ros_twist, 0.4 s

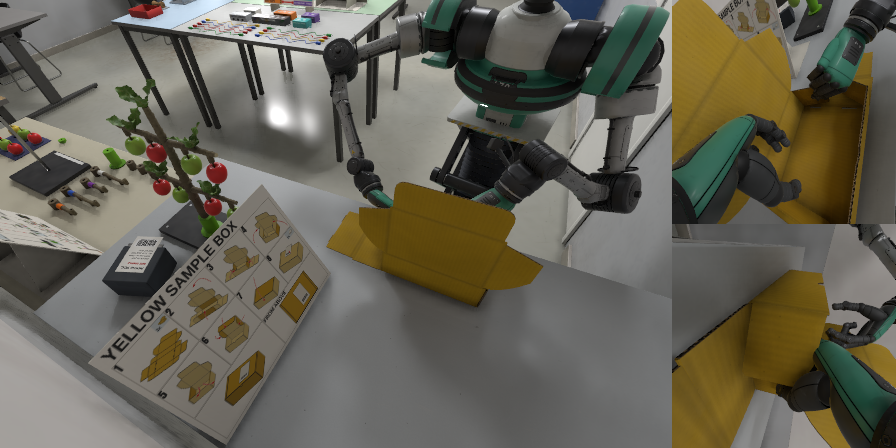R 547 -74 830, 80 30 -52, -31 95 8, 0, tips 13 45 123, 16 56 125, 7 45 63, -10 43 56, -22 42 51. L 483 95 914, -3 2 -100, -82 58 4, 47, tips 15 -16 124, 23 -77 125, 6 -78 125, -9 -40 66, -21 -39 59. Base. Camera 1005 168 1497, -49 -44 -75, -61 79 -6

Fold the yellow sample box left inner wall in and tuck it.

right_twist: {linear: {x: 0.000, y: 0.000, z: 0.000}, angular: {x: 0.00, y: 0.00, z: 0.00}}
right_gripper: {position: 0.054}
right_thumb: {thumb_x: -0.022, thumb_y: -0.215, thumb_z: 0.063}
right_index: {index_x: -0.025, index_y: 0.199, index_z: 0.057}
right_middle: {middle_x: 0.000, middle_y: -0.005, middle_z: 0.023}
right_ring: {ring_x: 0.000, ring_y: -0.005, ring_z: 0.018}
right_little: {little_x: 0.001, little_y: -0.003, little_z: 0.014}
left_twist: {linear: {x: 0.000, y: 0.000, z: 0.000}, angular: {x: 0.00, y: 0.00, z: 0.00}}
left_gripper: {position: 0.047}
left_thumb: {thumb_x: 0.000, thumb_y: 0.000, thumb_z: 0.000}
left_index: {index_x: 0.000, index_y: 0.000, index_z: 0.000}
left_middle: {middle_x: 0.000, middle_y: 0.000, middle_z: 0.000}
left_ring: {ring_x: 0.000, ring_y: 0.000, ring_z: 0.000}
left_little: {little_x: 0.000, little_y: 0.000, little_z: 0.000}
cmd_vel: {linear: {x: 0.000, y: 0.000}, angular: {z: 0.000}}
